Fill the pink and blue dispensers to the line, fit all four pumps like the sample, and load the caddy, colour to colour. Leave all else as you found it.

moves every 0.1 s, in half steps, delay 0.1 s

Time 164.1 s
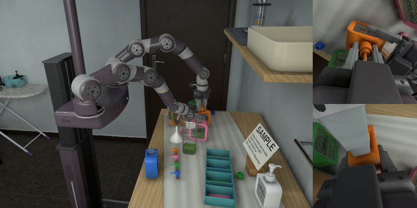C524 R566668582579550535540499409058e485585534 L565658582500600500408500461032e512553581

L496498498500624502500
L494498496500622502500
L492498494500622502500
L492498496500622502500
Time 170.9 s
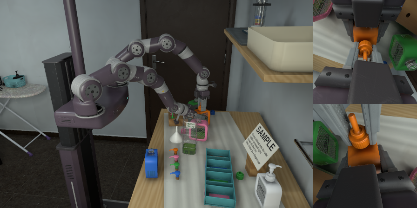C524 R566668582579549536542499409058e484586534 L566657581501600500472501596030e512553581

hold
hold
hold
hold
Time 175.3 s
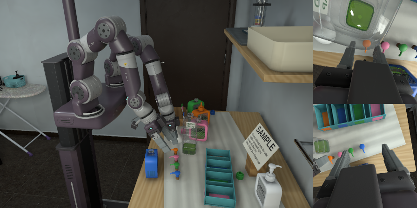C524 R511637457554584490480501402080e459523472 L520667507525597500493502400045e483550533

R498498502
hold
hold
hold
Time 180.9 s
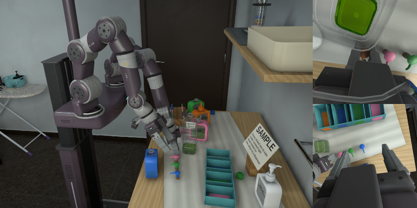C524 R511637457554584489480500402080e459523472 L521681507526597499496500400024e485564531

hold
hold
hold
hold
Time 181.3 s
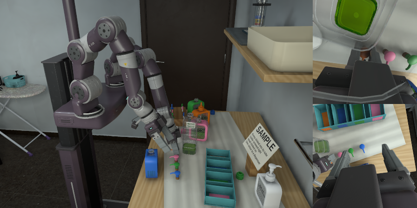C524 R511637457554584489480500402080e459523472 L521681507526597499496500400024e485564531

hold
hold
hold
R504500502500500500464 L500494502
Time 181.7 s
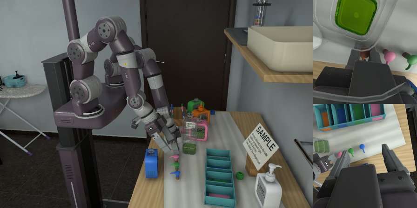C524 R511637457554584489480500402080e459523472 L521681507526597499496500400024e485564531

R526510505498498500500 L500468502
R552522507498494500500 L498438502
R574534510498490502500 L496416508506506496500
R590540510496488502500 L496402516514512494500
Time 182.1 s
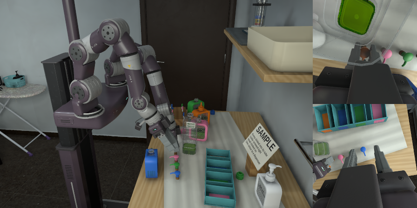C524 R516640457554584489482499402044e464526472 L521675507526596499496500400024e484558532

R594542510492490500500 L495396528520518490500
R596542510492492500500 L493396540524522491500
R596542512494494500500 L491398552526524491500
R598542510496498500500 L491402560526524493500
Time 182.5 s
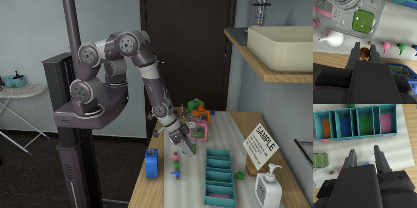C524 R536649459553584490489495401044e477537473 L520654511533594506484512402024e477541537

R598542510 L493406566524524493500
R598542510504502498500 L494408570524526495500
R596542512508506496500 L496412574522524498500
R592540512508508496500 L500414578520524500500
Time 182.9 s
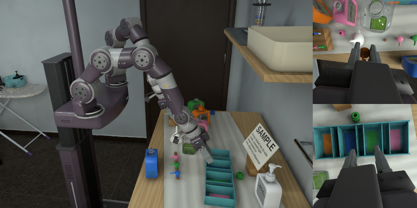C524 R557659460552585490489495401044e489551474 L520635524540590514467529410024e468527548

R586536510506508496500 L506418582516524502500
R576532508504508496500 L510424584512524504500
R564528505502510496500e528566507 L518434586510524508500e481476538
R550520503500510498500 L526442589508524510500
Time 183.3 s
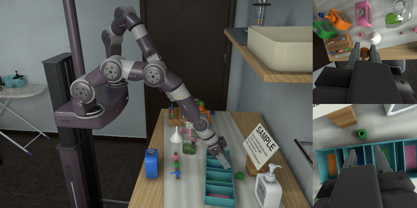C524 R575667462553584491484500401044e498567475 L521618540542589516451537421024e461515562

R530512501 L538456589502524510500
L548472589498524512500
R500498500 L562492583496524514500
L570508576494522514500
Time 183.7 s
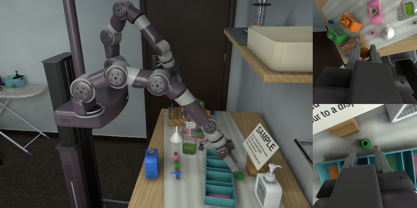C524 R582671462553584489479500402044e501575476 L530609557537593510435533431024e460510572

L577526568490522512500
L579538560488522512500
L577548552488522512500
L575554546486522512500
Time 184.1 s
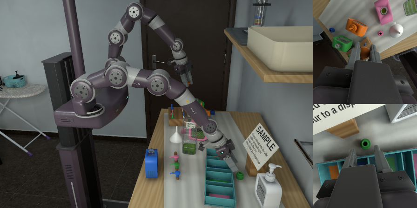C524 R583670462553584489479500402044e500575476 L545614571527596498422521441024e476514577

L569564540484520512500
L561568533484518510500
L549570525486514506500
L536568517488512506500
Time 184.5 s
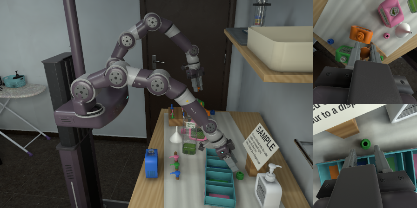C524 R583670462553584489479500402044e500575476 L560627579516597484413506451024e495528584

L520562508492510504500
L506556504494506502500
L500534500
hold
